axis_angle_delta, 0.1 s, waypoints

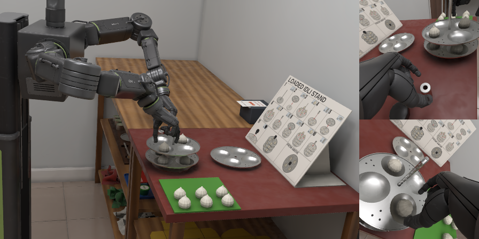R 462 -199 107, 0 -1 -100, 99 15 0, 35, tips 13 6 105, 12 72 105, 6 36 60, -8 33 52, -18 33 47. L 441 49 63, -23 -41 -88, -87 49 0, 27, tips 12 -12 104, 13 -66 105, 6 -36 62, -8 -34 56, -18 -32 50. Base. Camera 463 -1672 703, 2 94 -33, 100 1 9

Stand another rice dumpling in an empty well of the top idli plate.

right position: 4.8 -6.5 -1.6; rotation: -0.42 -0.11 0.90 10.2; gripper: 3.8; thumb: 0.0 -0.2 0.0; index: 0.0 0.2 0.0; middle: 0.0 0.0 0.2; ring: 0.0 0.0 0.2; little: 0.0 0.1 0.2
left position: 0.1 -0.1 0.0; rotation: 0.82 -0.17 0.55 0.7; gripper: 2.7; thumb: 0.0 0.0 0.0; index: 0.0 0.0 0.1; middle: 0.0 0.0 0.0; ring: 0.0 0.0 0.0; little: 0.0 0.0 0.0
base: 0.0 0.0 0.0
